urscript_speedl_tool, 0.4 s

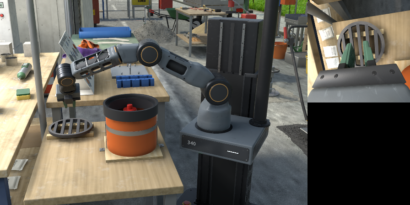R -366 524 1478, -10 82 56, 98 -1 19, 23. Base. Camera 668, 0 33 94, 100 0 0

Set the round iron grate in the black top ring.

speedl(in_tool([-0.029, -0.013, 0.071, -0.05, -0.01, 0.06]), a=5)
rq_move(193)
set_base([0.000, 0.000, 0.000])
